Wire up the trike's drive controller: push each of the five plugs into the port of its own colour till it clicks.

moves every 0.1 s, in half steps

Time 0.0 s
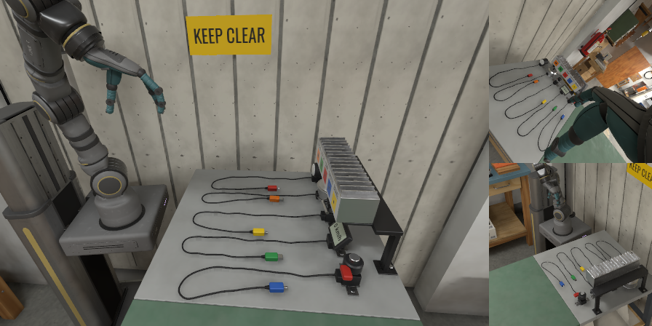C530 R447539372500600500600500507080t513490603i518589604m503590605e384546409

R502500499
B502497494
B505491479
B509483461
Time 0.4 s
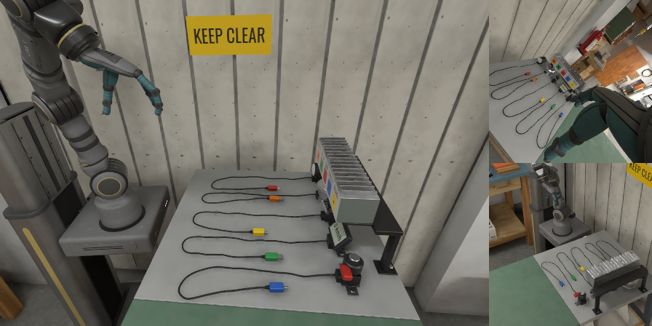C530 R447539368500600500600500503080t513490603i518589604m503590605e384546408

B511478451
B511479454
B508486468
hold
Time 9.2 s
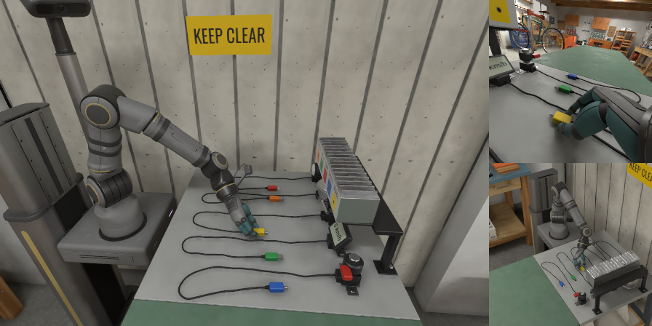C530 R507630382559581497495500400007t513526604i513554605m505537563e416547403

Rt500504499i500496499m500500499
Rt501510497i502491497m500500497
R502498499t501513496i502488496
R500482497m500500497
R501458492t501513496i501488496m500500497
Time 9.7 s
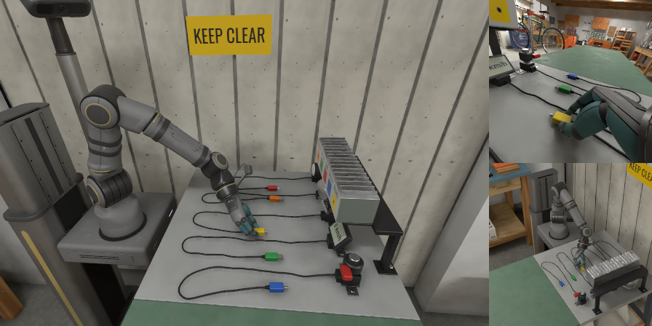C530 R507630382559581497495500400005t513527604i513553605m505537560e415547403

R502424486
R507396480m500500497
R521376472500502500500
R538372467
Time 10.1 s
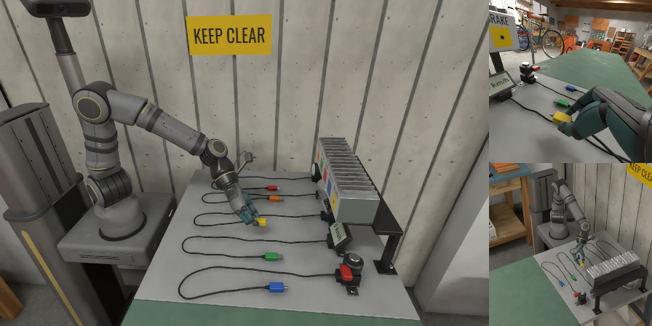C530 R508617379559581497495500400005t513527604i513552605m505537556e409545407

R561382459498502501500m500500498
R584398452
R600418450e573526435
R607434449m500501498
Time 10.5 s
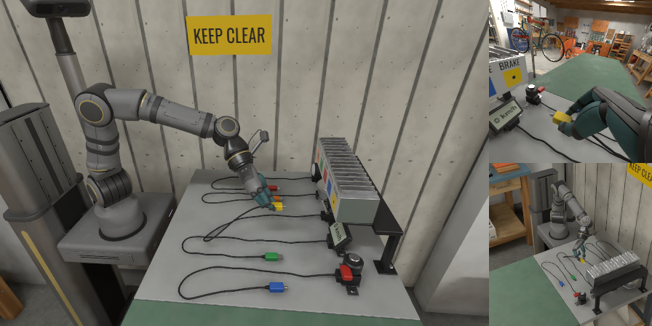C530 R519600373558581496494500400005t513527604i513552605m506537555e414547403

R603452457499502498500
R595464466
R580478480
R563486487
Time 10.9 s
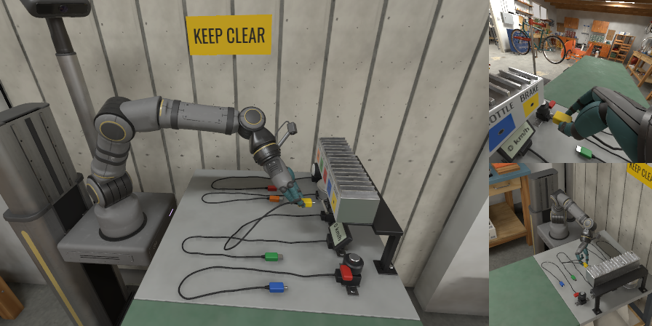C530 R534593367558581496493499400005t513527604i513552605m506538553e428554394

R541492494
R522496496
hold
hold
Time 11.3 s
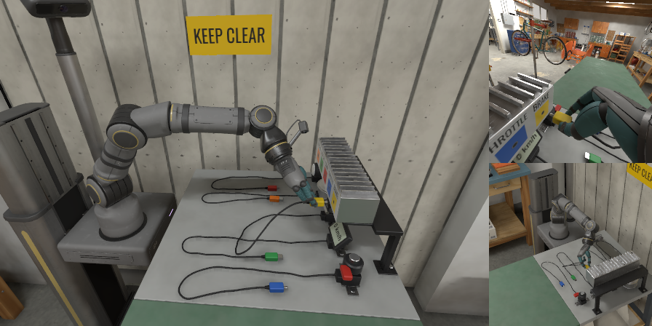C530 R539592367559581495493499400005t513527604i513552605m506538553e432557393

hold
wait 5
R502498503500502503500
R505498506501506504500
hold
